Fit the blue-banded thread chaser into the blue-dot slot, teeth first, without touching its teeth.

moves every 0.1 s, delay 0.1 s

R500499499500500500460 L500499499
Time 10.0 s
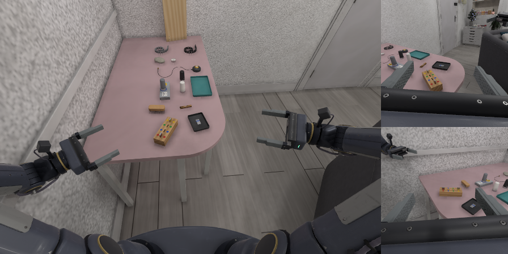C550 R558613347408514537535489593110e593548275 L432621339577507564562514423110e402548267

R496502504499501500460
R490506512499503499460
R482512520498505498500
R477516526496507497500
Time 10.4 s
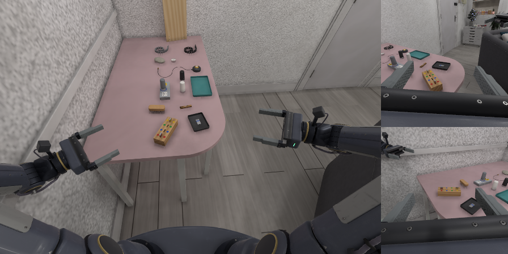C549 R555615351409516539538490592104e593548277 L432621339577507564562513423110e403548267

R474518531495508497460
R472521535495510497460
R472522536495510496466
R471524536495511496500
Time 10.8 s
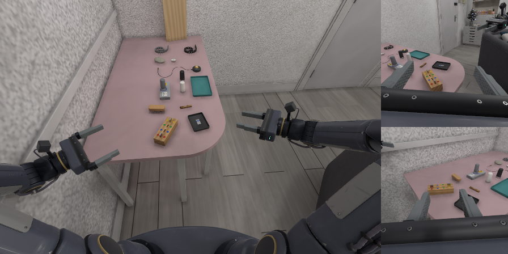C550 R544623364415522548548494588046e592551284 L432621339577507564562513423110e403548267

R471525537495512496500
R472526536494512496500
R473527537494512496500
R473527536494513495500
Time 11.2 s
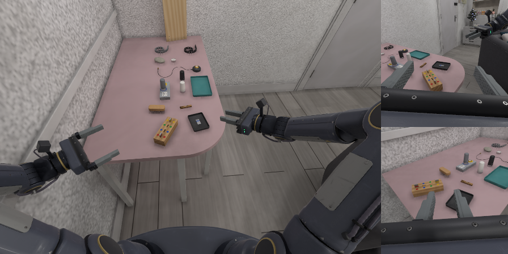C550 R532634380425531558561498580034e590556295 L432621339577507564562513423110e403547267

R475528535493514495500
R475530535493514495500
R478533535493514495500
R478535533492515495500
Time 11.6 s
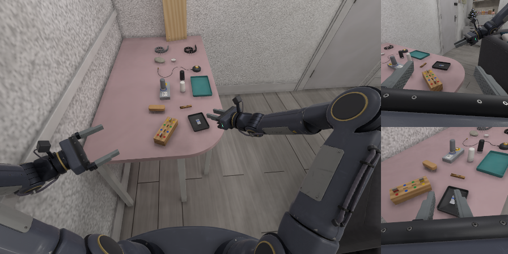C550 R522646395438541567574501567034e583562307 L432621339577507564563513423110e403547267

R480536531491516494500
R483536529492517494500
R487536527492517494500
R489537524492517494500e423515516
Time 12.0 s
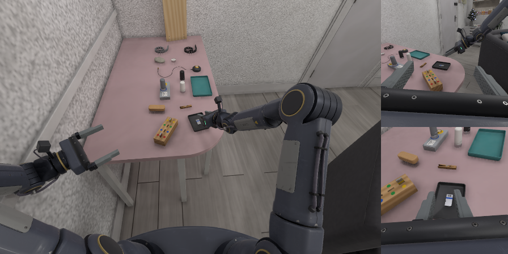C550 R514662407457554573587502549034e565568319 L432621338577507564563513423110e403547267

R493532519493514494500e430516509
R495525514496511496500e444517505
R498520510498507498500e463517504
R500515506
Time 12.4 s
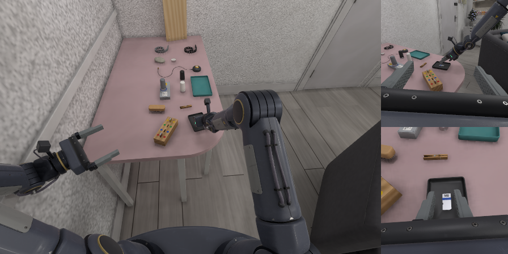C550 R511675414474563573594501533034e539575324 L433621338577507564563513423110e403548267

R501509503500501499500
R501503501
hold
hold
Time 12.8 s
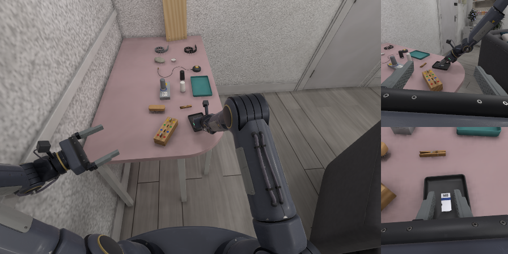C550 R510678416475563573595500532034e534579325 L433621338577507564562513423110e403547267

hold
hold
hold
R502498499
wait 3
R500500499
R500502499
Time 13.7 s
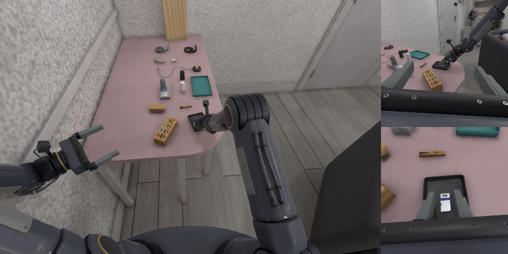C550 R511678416476563574595500532034e534579325 L433621338577507564562513423110e403547267

R500504500e494505501
R501505501e492506501
R500504500
R501505500500501501500
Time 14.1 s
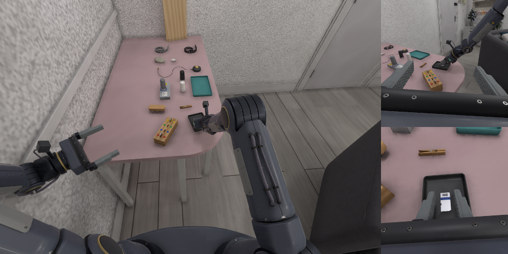C550 R510680416475563574595500532034e532580326 L433621338577507564562513423110e403548267

R501505499
R501504499e492505500
R501502499
R500501499
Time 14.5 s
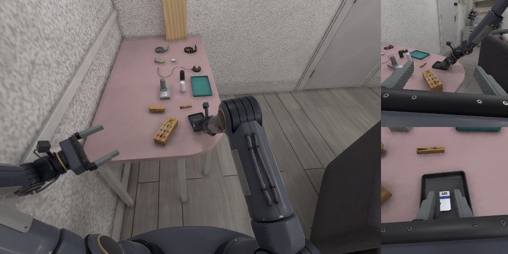C550 R511682416476563574595501531034e530582326 L433621338577507564562513423110e403548267

R501501499
R501501499e492503499
R501502499
R501499499e501501501
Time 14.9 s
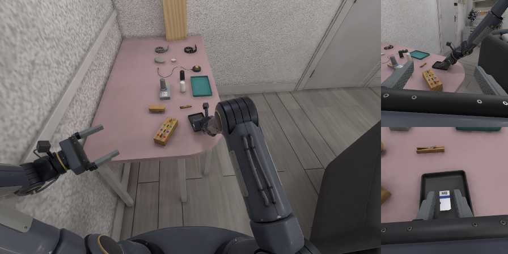C550 R511682416475563574595500531034e528583326 L433621338577507564562513423110e403547267

R501499499500500500500
hold
hold
hold
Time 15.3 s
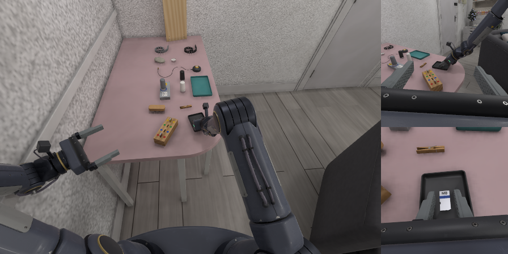C550 R510682416476563574595500531034e528583326 L433621338577507564562513423110e403548267

hold
hold
hold
R501498499500500500466
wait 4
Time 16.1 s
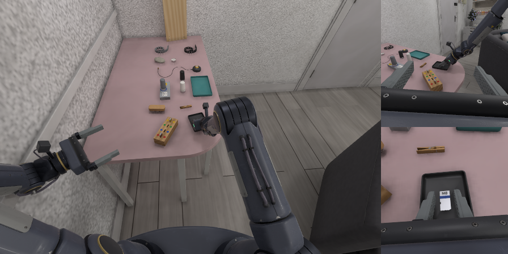C550 R511682416476563574595500531034e528582326 L433621338577507564562513423110e403548267

hold
hold
hold
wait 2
R501493499 L506502507496500499460
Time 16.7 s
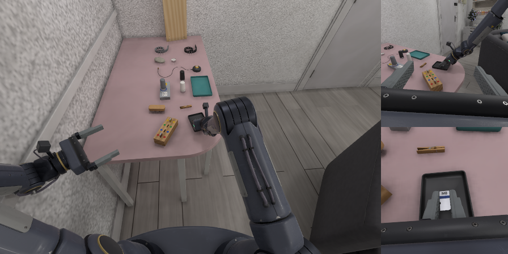C550 R510682416476563574595500531018e528582326 L433621338577507564562513423110e403548267

R500487499501499500500 L511506516492500498460
R499481498503496501500 L515509524489501497460
R499479497505492503500 L517511528486501497500
R498475496508488504500 L520512531484500496460
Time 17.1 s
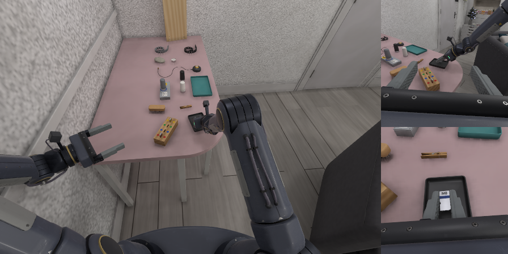C550 R510676416472561575594500535018e530579325 L437624346578512562562502421089e403549270

R496473494509486505500 L521513532483500496460
R493471491510485506500 L521513531482500496460
R491473489510484506500 L521513529482500496467
R489476487510484506500 L521512527482500496500
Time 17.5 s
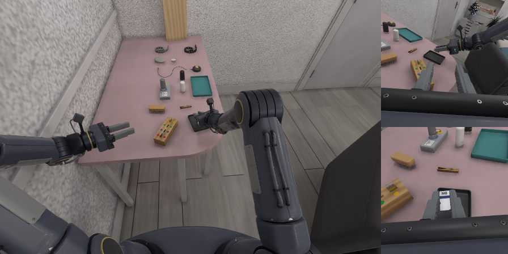C550 R508666413454548574585501553018e540574324 L445629359579522557561478424031e403552279

R487477485510485505500 L520512525482500495500
R484478483510485505500 L520511523482500495500
R483480481510485505500 L519511520482501496500
R482482479510485506500 L519510519482501496500
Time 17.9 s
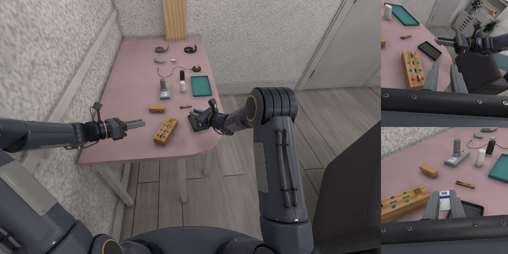C550 R502657407435535568572497570018e546572323 L454635370582530549558455432020e405556290

R479483477510484506500 L519510517482500496500
R477486475509484505500 L518509515482500496500
R475488472510484505500 L518509513482500495500
R474489471510485506500 L517508511483500495500
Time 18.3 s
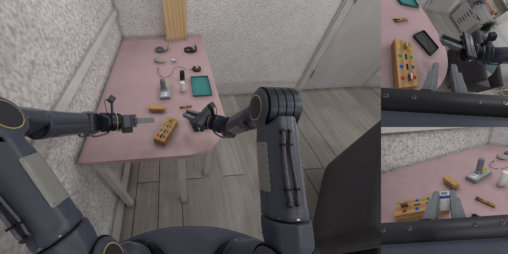C550 R492650397419520555555491583018e549572323 L461639377584537539553435446020e409560299

R474491471509486505500 L516508508484500496500
R476493473508488504500 L514506506485501496500
R480495477506490504500 L512505504488501497500
R485497482504494502500e492503501 L511504503
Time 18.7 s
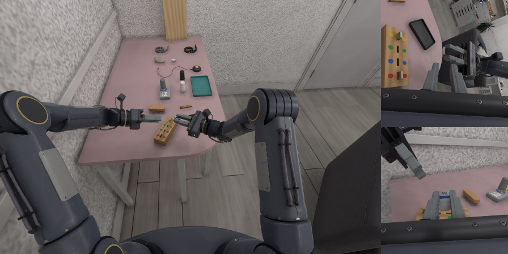C550 R482647386409509541540484590018e548574324 L467642381587539529548421462020e414564306

R490497487 L510504503498500500500
R495498493 L506501501
L503500500
hold
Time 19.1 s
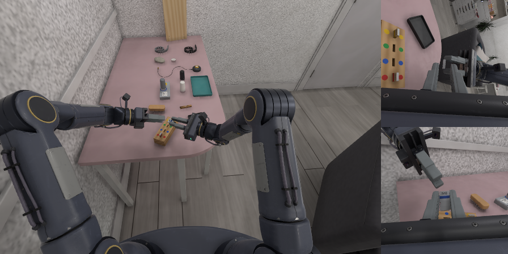C550 R478647382408507538537482591018e546574324 L470644382587540528548420465020e416566309

hold
R500499499
hold
hold
R500499499 L500498498
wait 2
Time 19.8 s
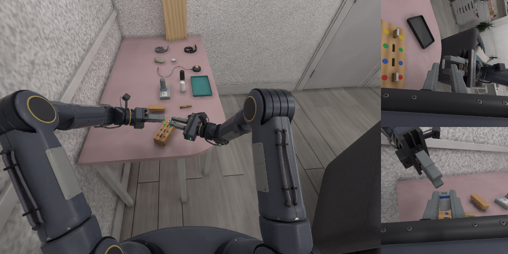C550 R478647382408507538537482591018e546574324 L470644382587540528548420465020e416566309

R500499499
hold
L503500500
L506502501
L508504502500500499500
L509505503
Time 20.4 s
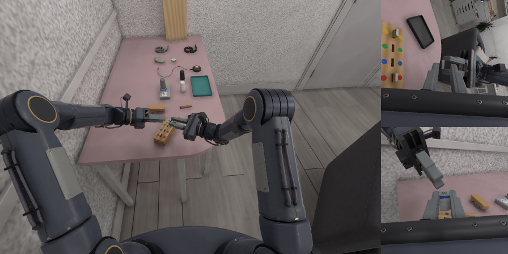C550 R478647382408507538537482591018e545574324 L471644382587540528548420465020e416566309

L510504503
L510503502
L508502501
L505501501
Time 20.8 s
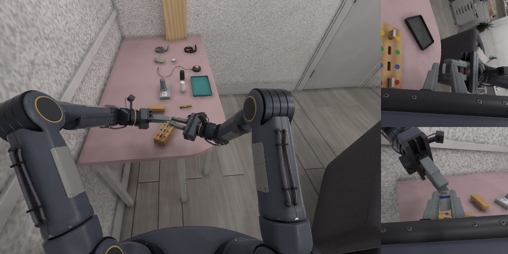C550 R478647382408507538537482591018e545574324 L475646384588539528547419465020e417568311

L503501500
hold
hold
hold
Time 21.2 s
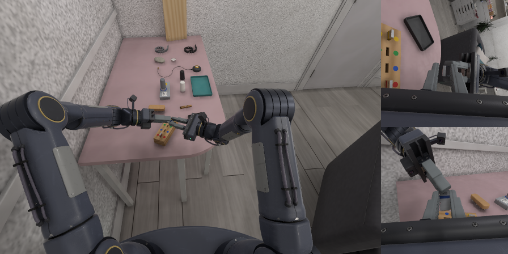C550 R478647382408507538537482591018e545574324 L476647384588539528547419465020e418568312

L501499499501500500480
hold
hold
L500499499
hold
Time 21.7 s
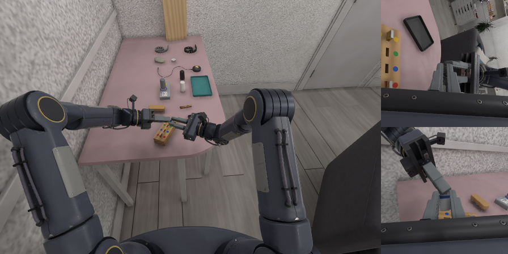C550 R478647382408507538537482591018e545574324 L476647384588539528547419464004e418569312

hold
hold
hold
R501499499500500501516
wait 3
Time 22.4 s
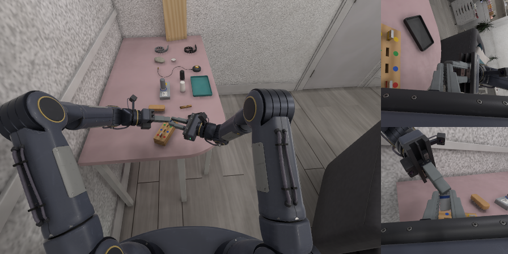C550 R478647382408506538537482591018e546574324 L476647384588539528547419464004e418568312

hold
hold
R503499498
R508499496
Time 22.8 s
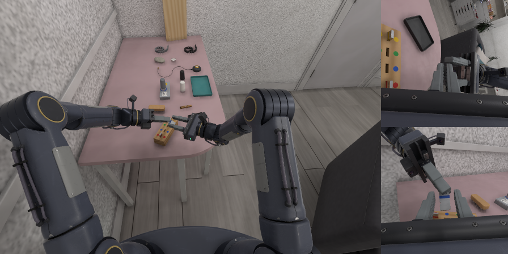C550 R478646382408506538537482591034e546574324 L476647384588539528547419464004e418568312

R515500493500500499500 L500499499500500501500
R519501490500502497500 L498497500500499503500
R520504489499504493500 L497496501501499506500
R520508489498507489500 L496495501502499510500
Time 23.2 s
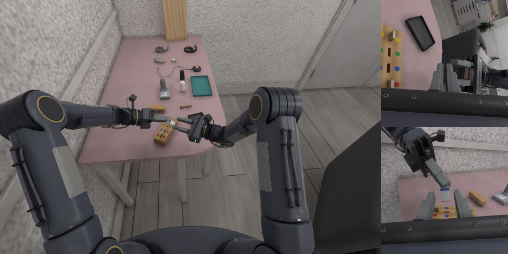C550 R484647379409509540538481591034e548572323 L476646384586541529550421465004e418568311

R516513489498509487500 L494496502503499514500
R510518491498510487500 L493496503504498517500
R504520493498509488500 L493497504504498519500
R500520495498508489500e481496496 L493498506504498520500
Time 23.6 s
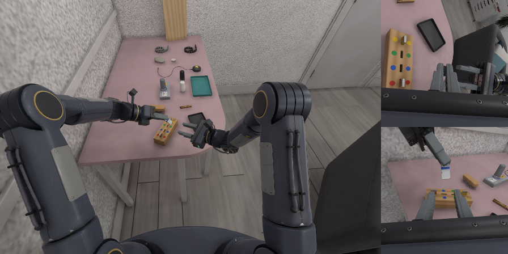C550 R490653376418526551546477586034e548566319 L473645386576557533565434462004e422561308

R498516496499506491500 L493501506504498519500
R496512498499504494500 L494503506504498519500
R498507498500502497500 L494506506504498520500
R499502499500501499500 L495508506504498520500
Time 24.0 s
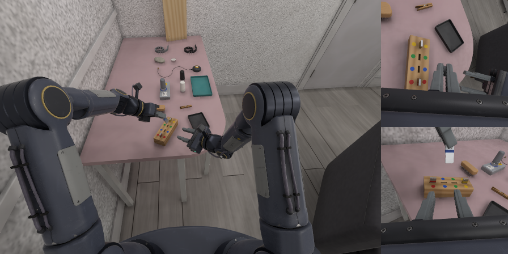C550 R489660375425535556549473583034e542565318 L470646389557573538581457461004e431555305

L496512505503498520500
L497515505503498520500
L498518504504498519500
L498519503504498518500
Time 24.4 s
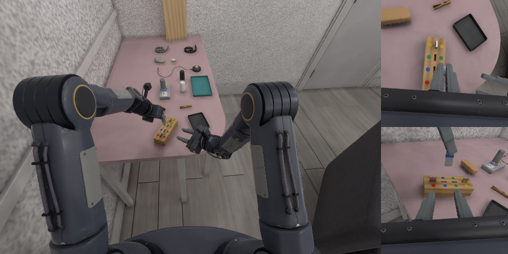C550 R488660375426536556549473583034e541565318 L468652391533584543591483462004e444552305

L498521502503499514500
L499523501502499507500
L498522500
R500500499 L499515500
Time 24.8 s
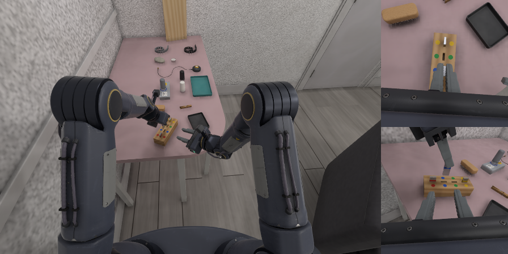C550 R488660375426536556549473583034e540565318 L467661392519586547593500463004e454555308

L500506499500500500500
hold
hold
L500500499
hold
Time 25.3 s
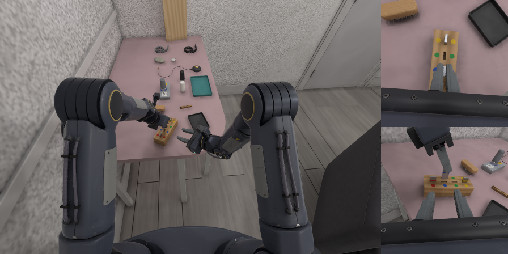C550 R488660375426536556549473583034e541565318 L467664392519586547593500463004e454557310

hold
L500500499
L500502500
L500503500500501501500
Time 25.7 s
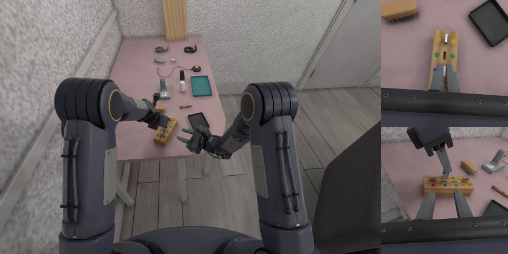C550 R488660375426536556549473583034e541565318 L467665392519586547593500463004e454557310

L500503500
L500502499
L500502499
L500502499
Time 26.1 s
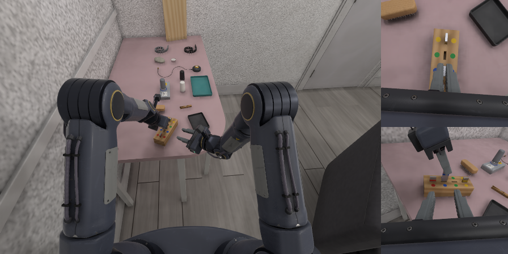C550 R488660375426536556549473583034e541565318 L467666393518587546593500463004e454558311

L500502499
L500502499
L500502499
L500502499
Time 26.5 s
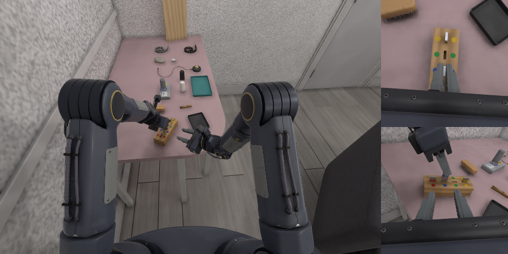C550 R488660375426536556549473583034e541565318 L467667393518587546593500463004e454559312

L500502499
L500503499
L500504499
L500505499
